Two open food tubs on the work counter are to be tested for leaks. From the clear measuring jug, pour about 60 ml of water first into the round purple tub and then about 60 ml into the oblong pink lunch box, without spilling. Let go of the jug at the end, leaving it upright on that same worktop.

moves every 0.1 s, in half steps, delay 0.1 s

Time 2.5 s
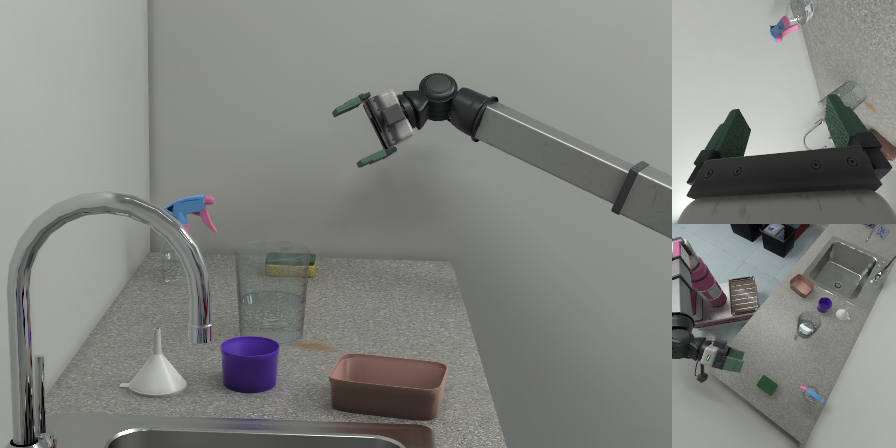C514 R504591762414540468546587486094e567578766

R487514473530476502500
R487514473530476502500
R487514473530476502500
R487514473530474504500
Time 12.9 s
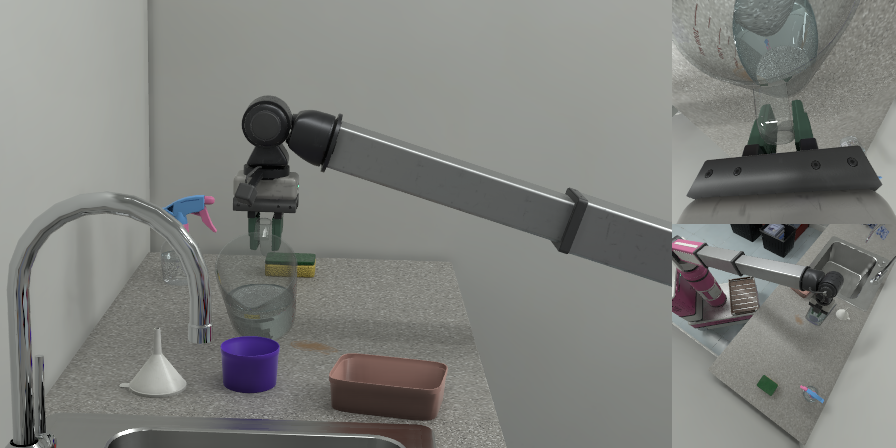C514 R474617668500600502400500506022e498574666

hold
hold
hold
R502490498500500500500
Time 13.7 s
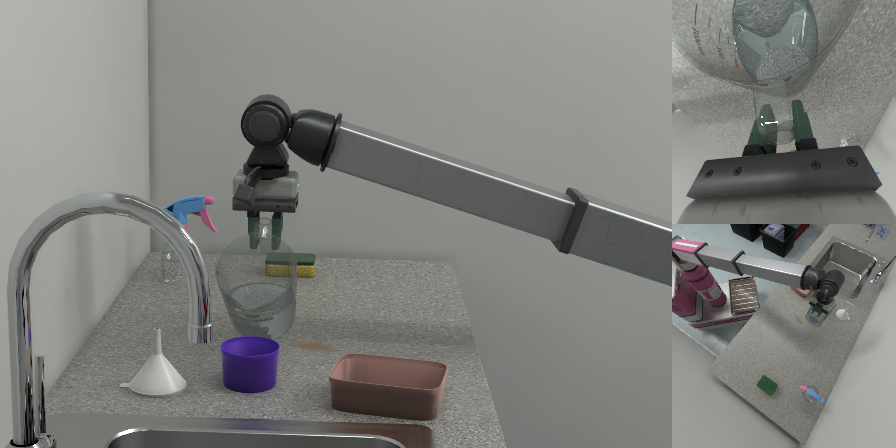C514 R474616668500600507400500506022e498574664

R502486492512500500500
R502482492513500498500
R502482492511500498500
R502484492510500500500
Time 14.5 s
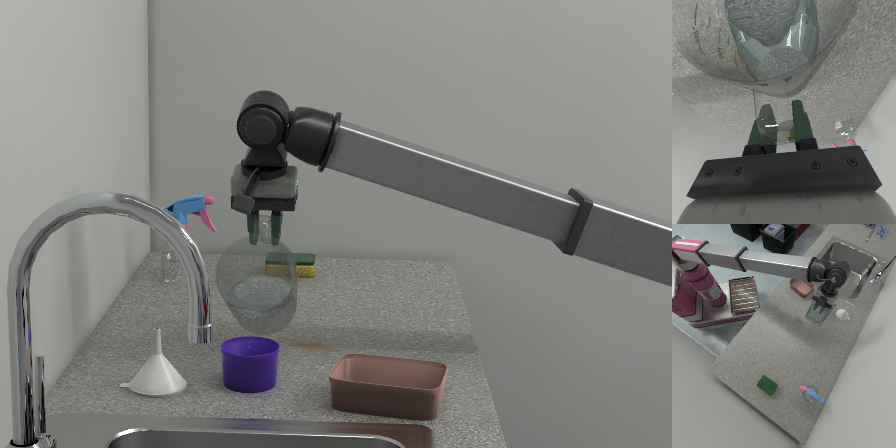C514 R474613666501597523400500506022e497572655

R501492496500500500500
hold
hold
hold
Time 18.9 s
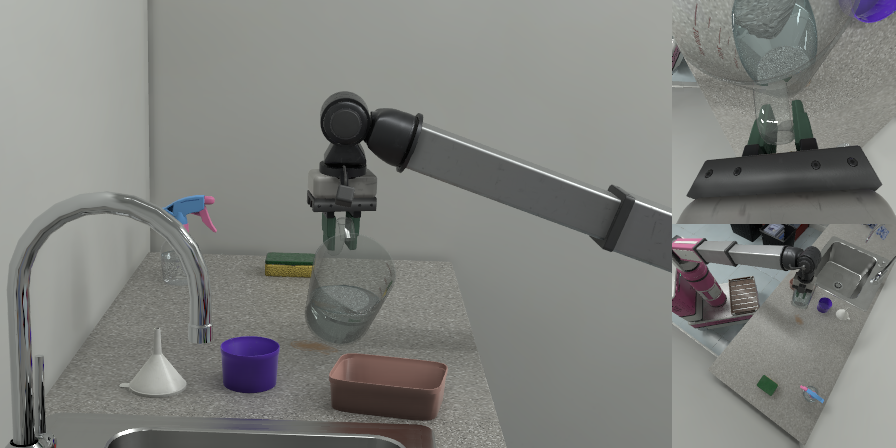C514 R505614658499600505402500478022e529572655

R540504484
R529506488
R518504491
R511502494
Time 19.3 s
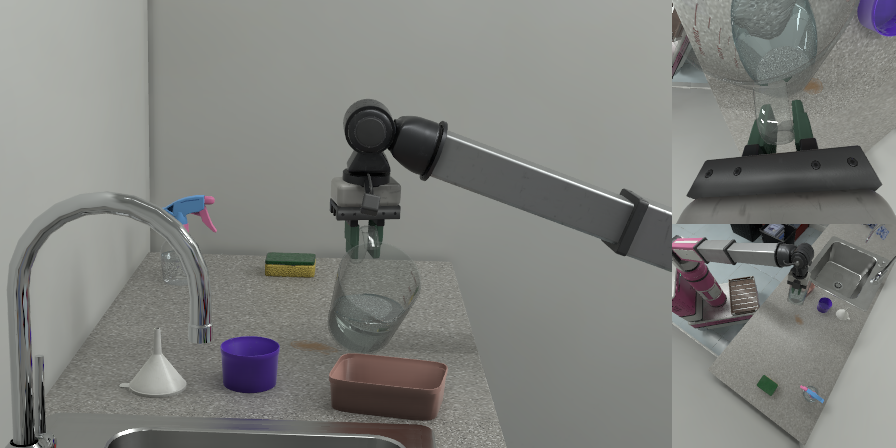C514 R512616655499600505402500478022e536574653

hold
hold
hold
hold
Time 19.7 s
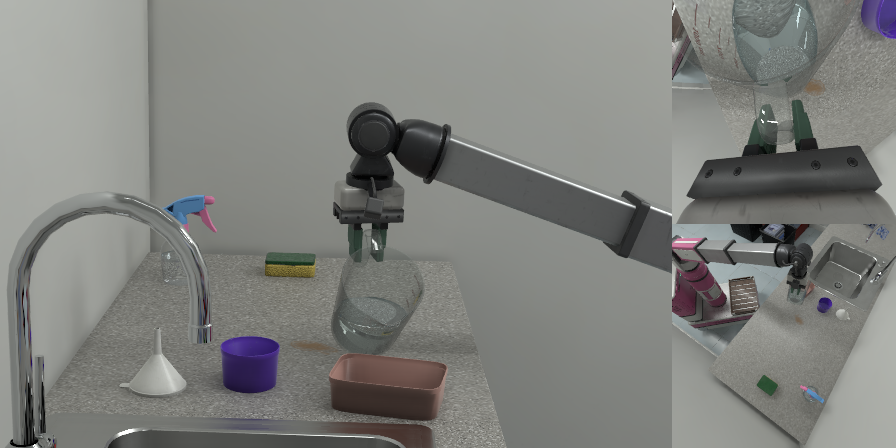C514 R512617655499600505402500478022e536575653

hold
hold
hold
hold
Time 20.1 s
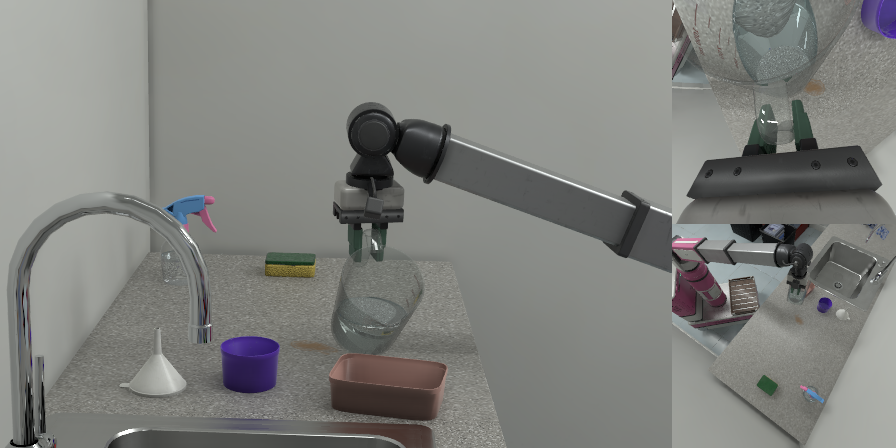C514 R512617655499600505402500478022e536575653

hold
R498490498
R494486501
R485482505
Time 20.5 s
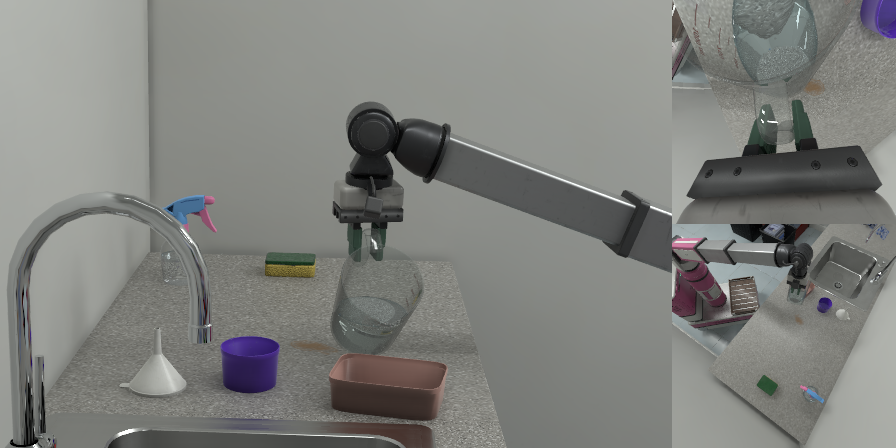C514 R512616655499600505402500478022e536574653

R474482507
R461482512498502500500
R452484517498504500500
R443486521498508500500
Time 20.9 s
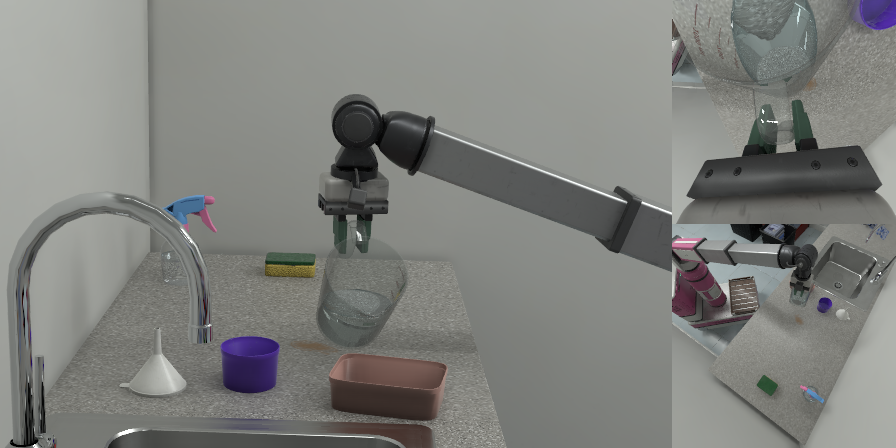C514 R504614658499600505402500479022e528572656

R437488520498512500500
R434488521498514500500
R434488521498514500500
R436488522500514502500
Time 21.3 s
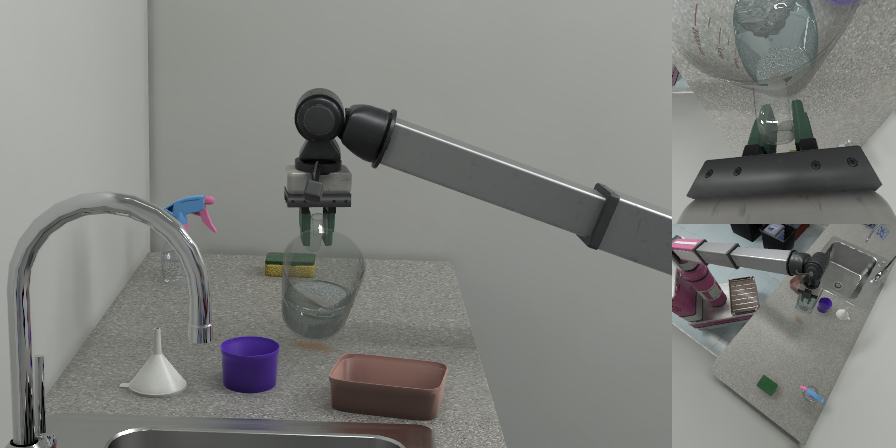C514 R490613663500600504401501489022e514570660

R438490522500516502500
R445496519498516500500
R454502515498514500500
R465508509498512500500
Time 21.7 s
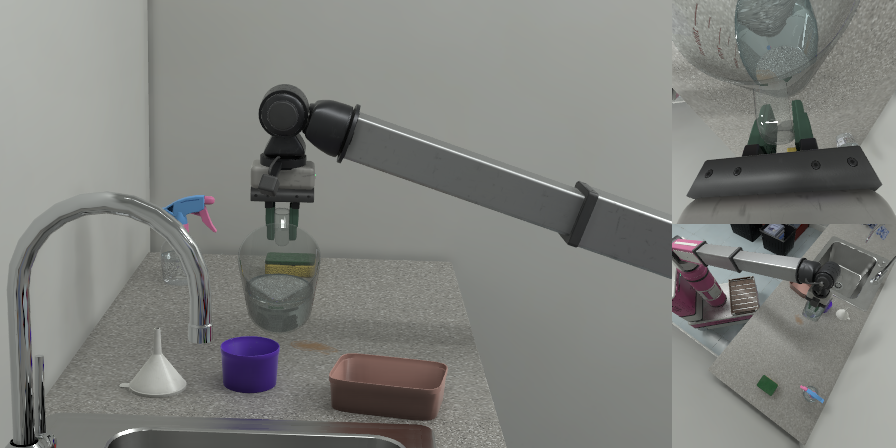C514 R477613668500600505400500501022e502570664

R476508507498510500500
R487506503498506500500
R496502501500504500500
R500498498
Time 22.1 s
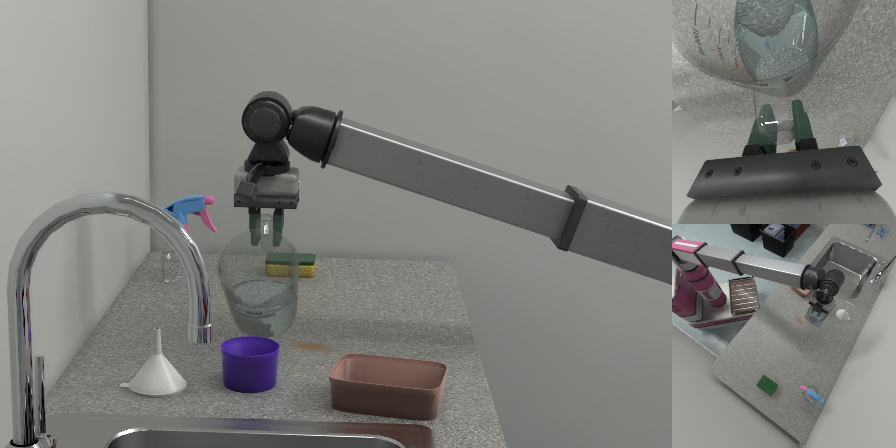C514 R474616669501600505400500505022e498573666

hold
hold
R500494498498500502500
hold
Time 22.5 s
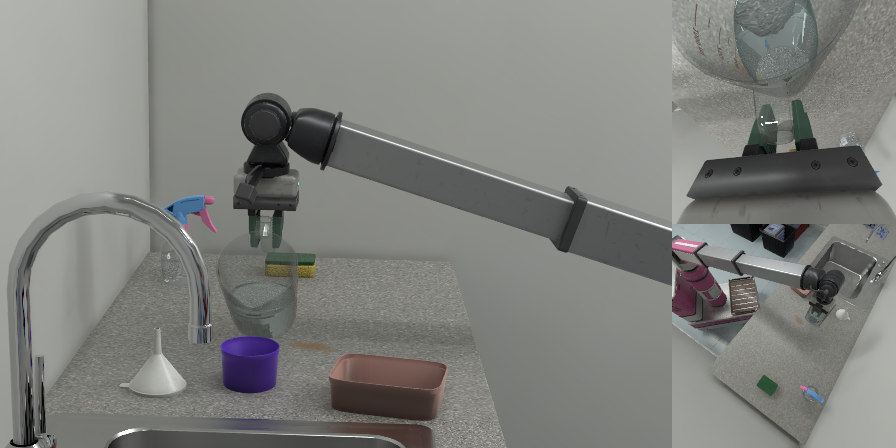C514 R474616669500600505400500506022e498573666

hold
hold
hold
hold
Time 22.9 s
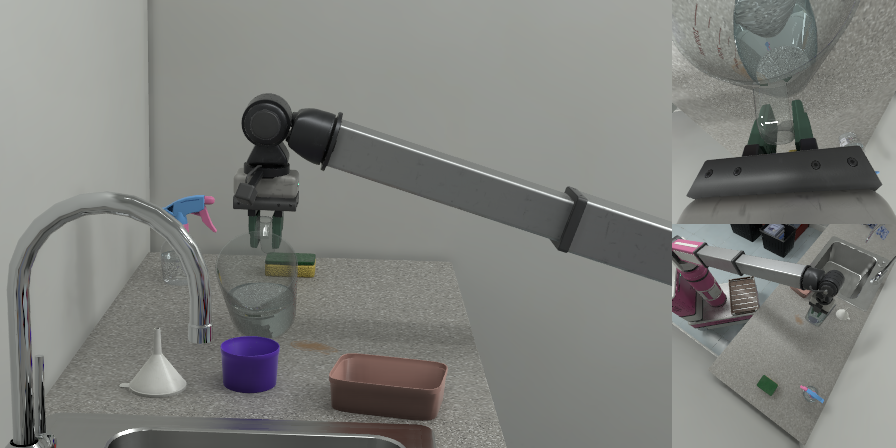C514 R474616669500600505400500506022e498573666

hold
hold
hold
hold
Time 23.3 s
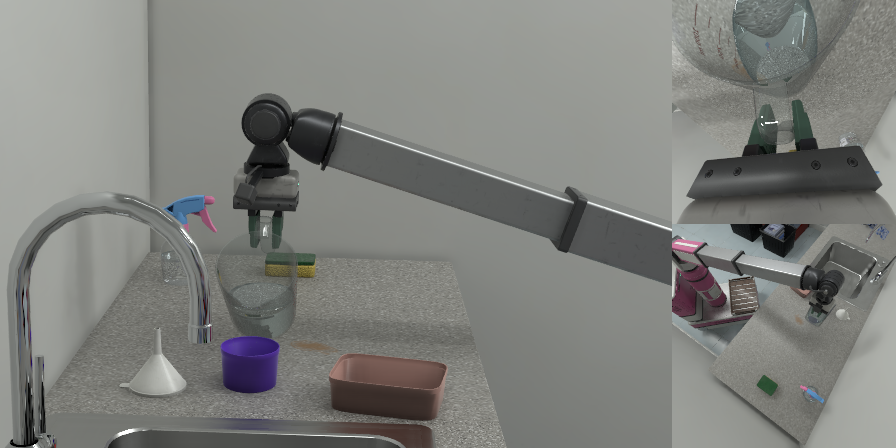C514 R474616669500600505400500506022e498573666

hold
hold
hold
hold
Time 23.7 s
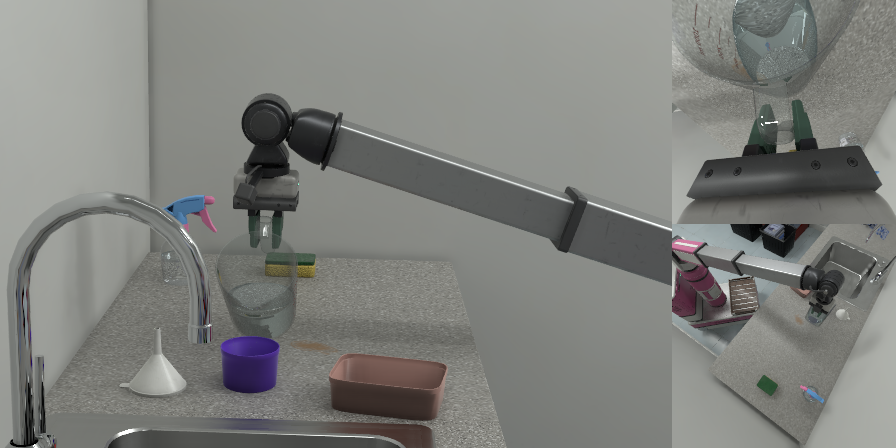C514 R474616669500600505400500506022e498573666

hold
hold
hold
hold
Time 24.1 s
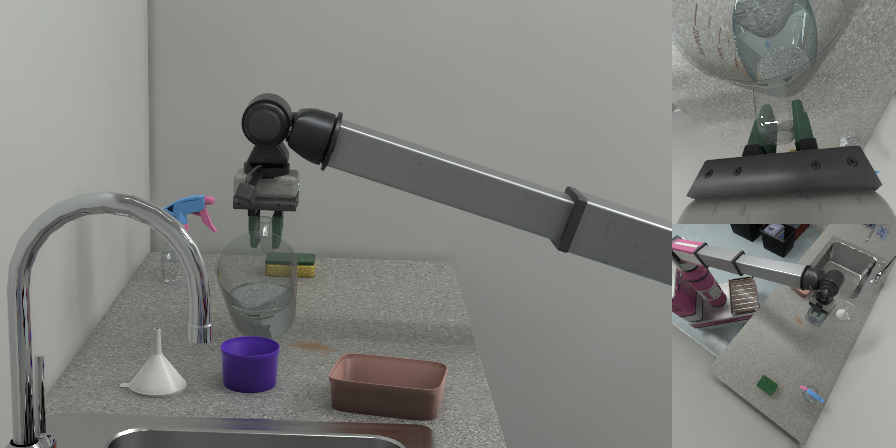C514 R474616669500600505400500506022e498573666

hold
hold
hold
hold
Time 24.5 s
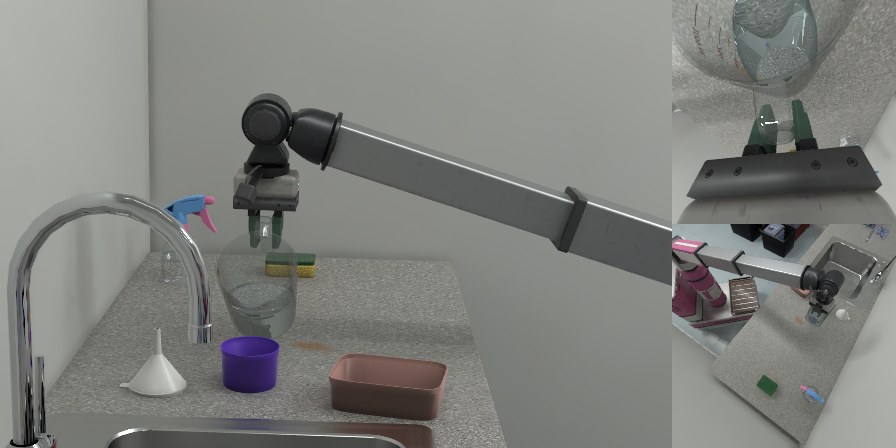C514 R474616669500600505400500506022e498573666

hold
hold
hold
hold
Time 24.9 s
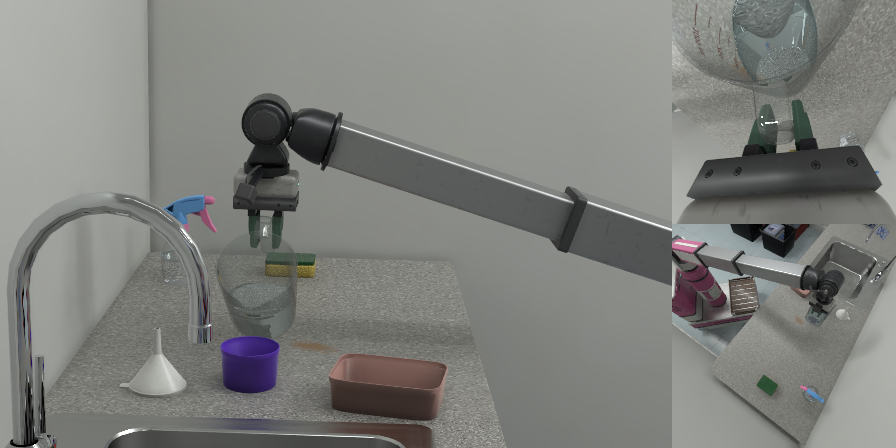C514 R474616669500600505400500506022e498573666

R501492496500500500500
R501492496502500500500
R501492494506500499500
R502490492510500500500
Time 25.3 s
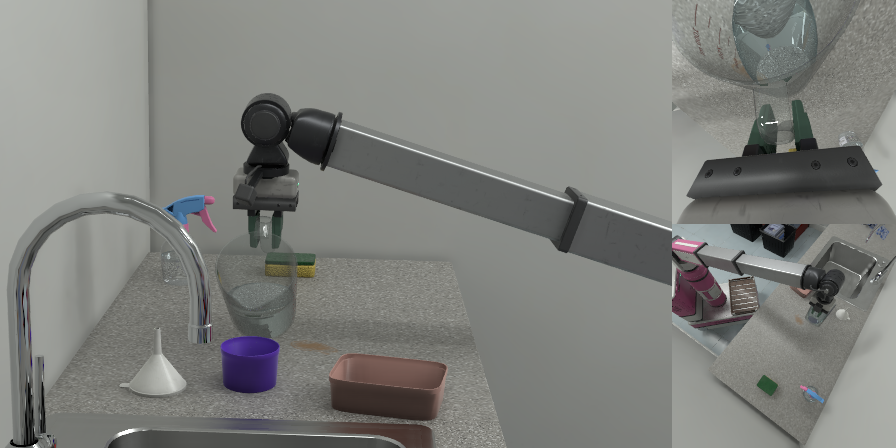C514 R474616669501600509400500506022e498573664

R502488488513500498500
R502484488513500498500
R500484490512500500500
R500484490512500500500
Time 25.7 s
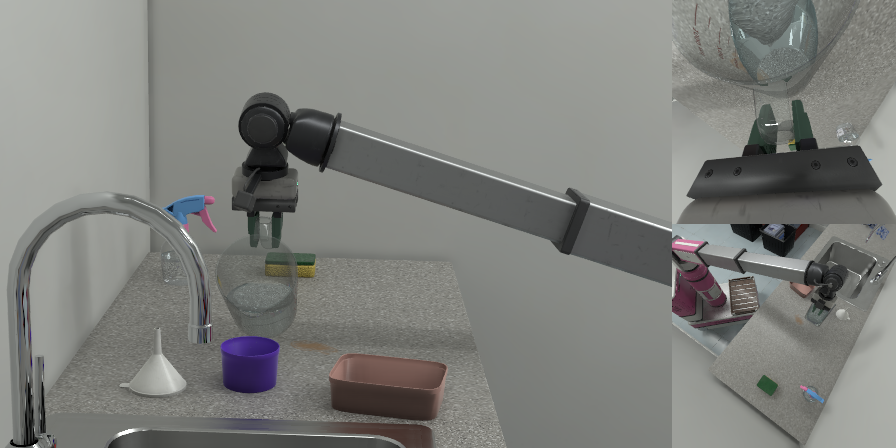C514 R474614667501598518400500506022e497572658

R500484490510500500500
R500486490508500500500
R502488492506500499500
R502490492
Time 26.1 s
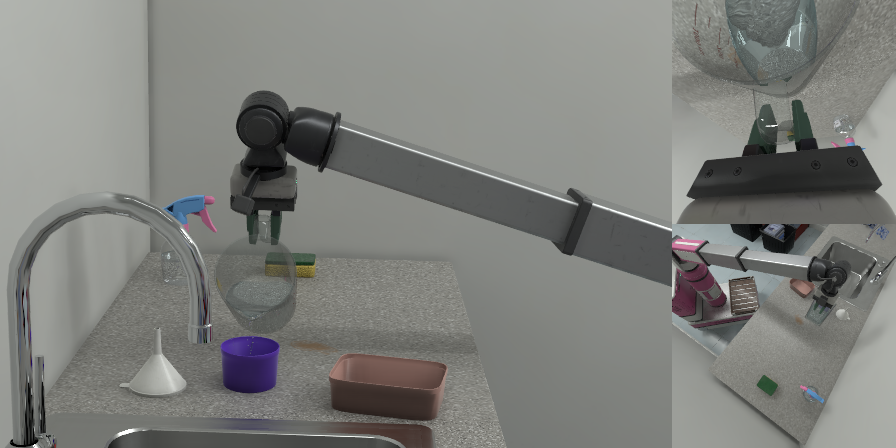C514 R474613665502597525400500505022e497572653

R501492496502500500500
hold
hold
hold
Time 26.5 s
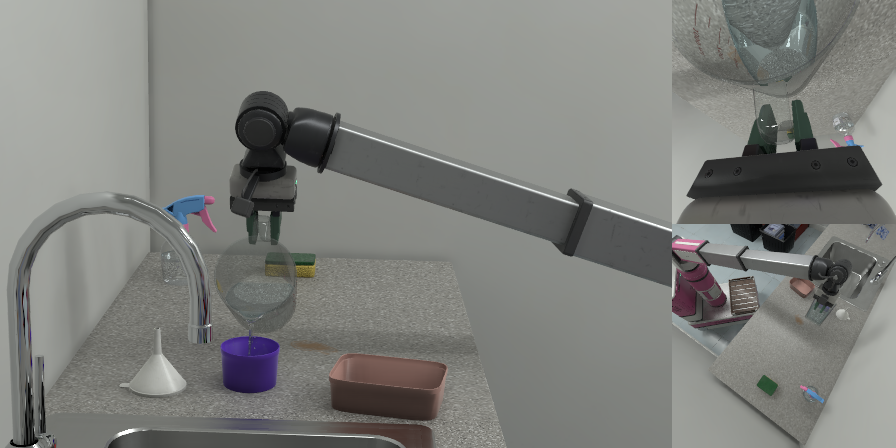C514 R474613665502596527400500505022e497572652

hold
hold
hold
hold
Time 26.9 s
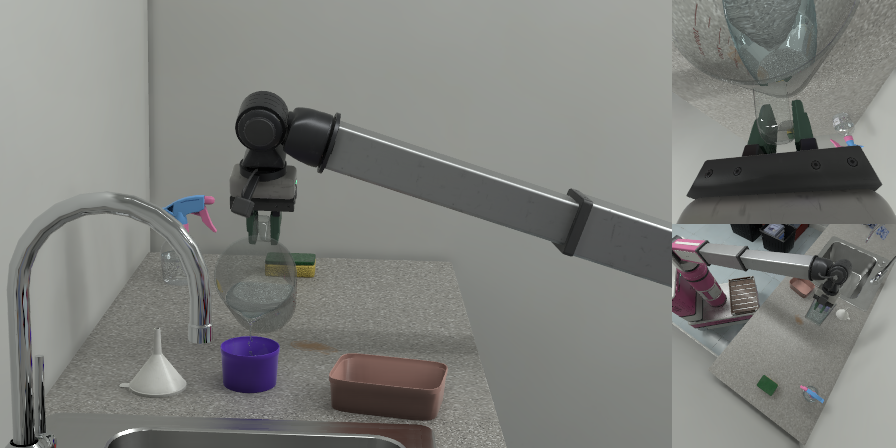C514 R474613665501596526400500505022e497572652

hold
hold
hold
hold
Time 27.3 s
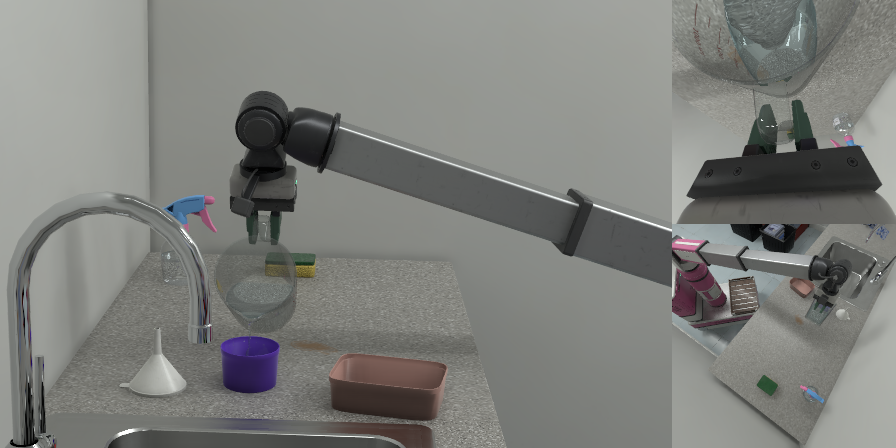C514 R474613665501596526400500505022e497572652

hold
hold
hold
hold
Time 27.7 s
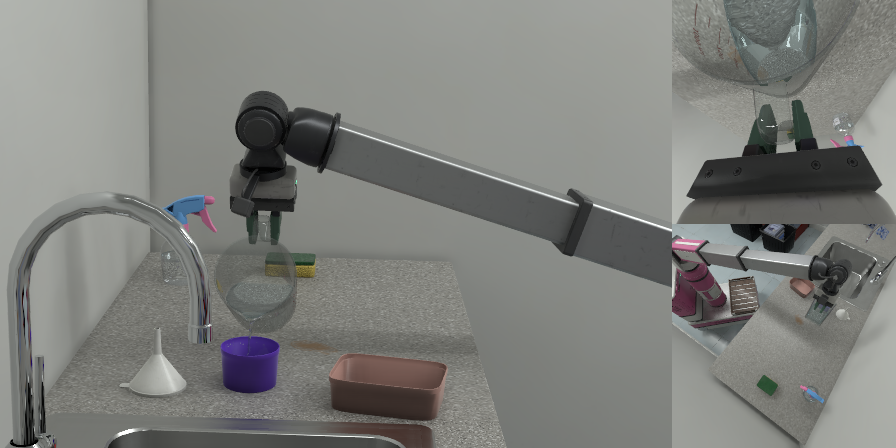C514 R474613665501596526400500505022e497572652

hold
hold
hold
hold
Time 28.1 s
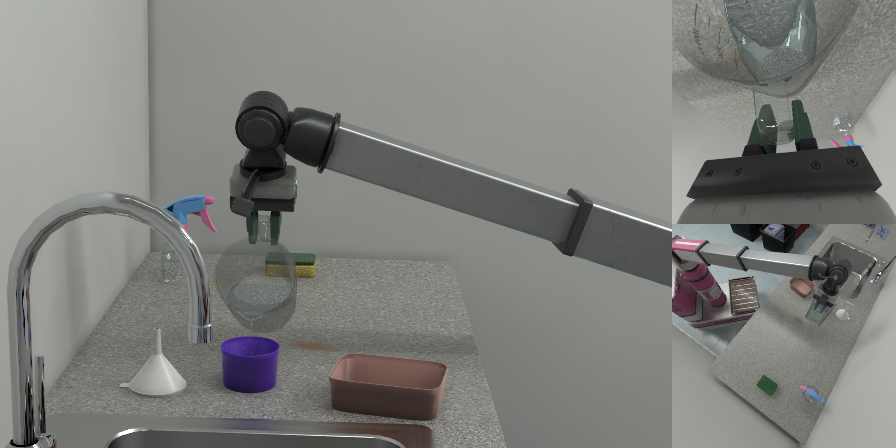C514 R474613665501596526400500505022e497572652

hold
hold
hold
hold
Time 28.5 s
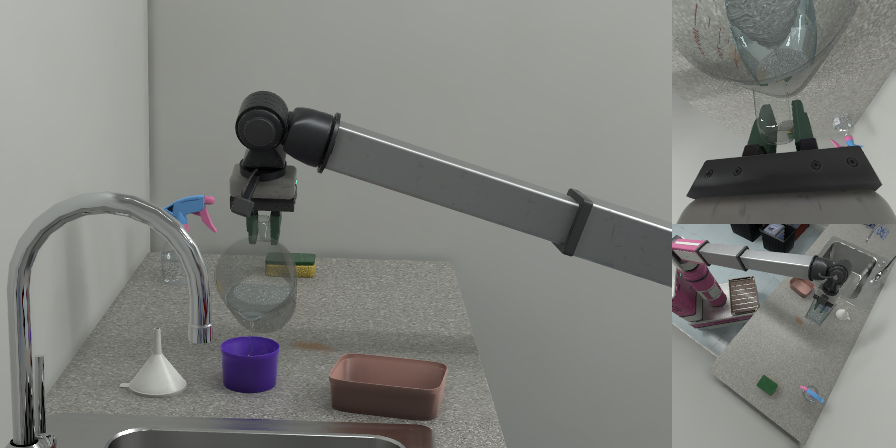C514 R474613665501596526400500505022e497572652

hold
hold
hold
hold
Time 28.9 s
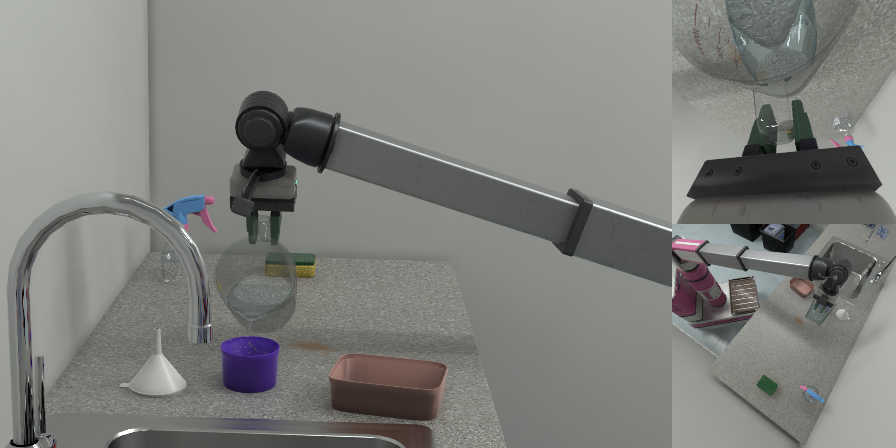C514 R474613665501596526400500505022e497572652

hold
hold
hold
hold
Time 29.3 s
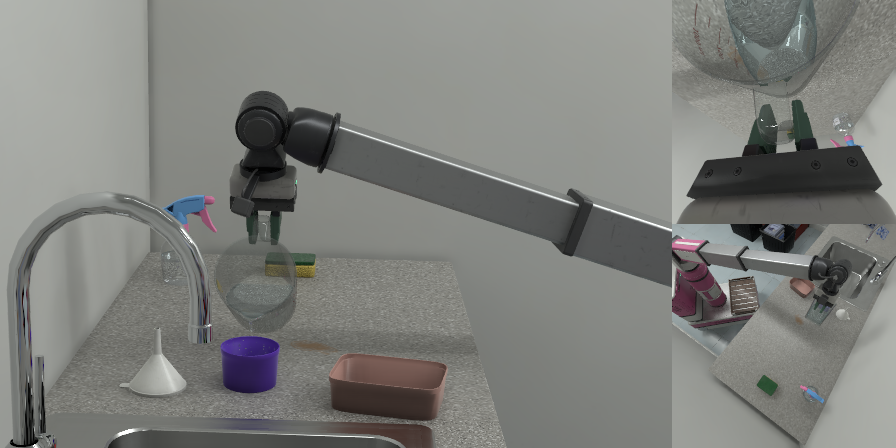C514 R474613665501596526400500505022e497572652

R503492496
R503492496500500500500
hold
hold
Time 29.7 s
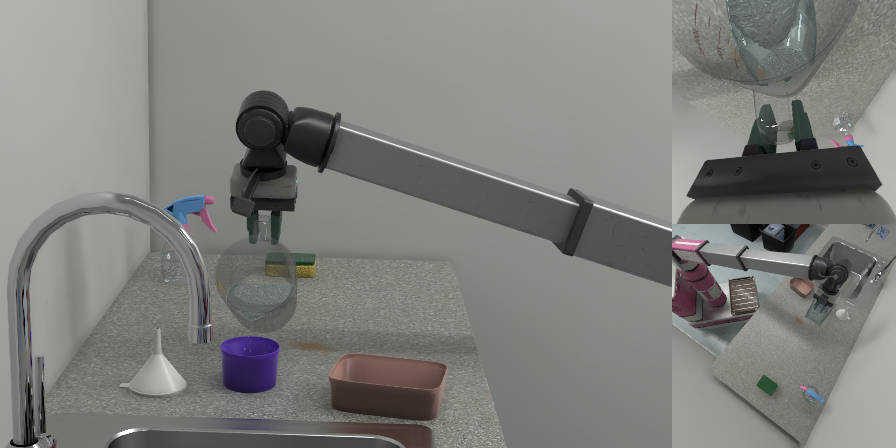C514 R474613665502596527400500505022e497572652

hold
hold
hold
hold
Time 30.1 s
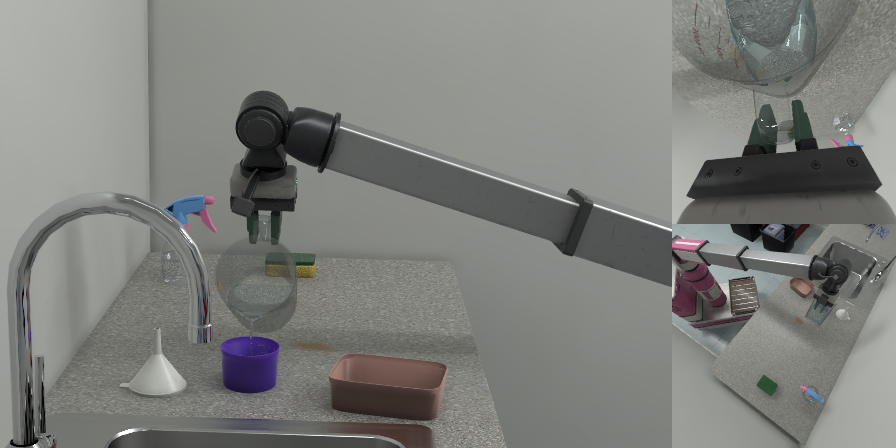C514 R474613665502596527400500505022e497572652

hold
hold
hold
hold
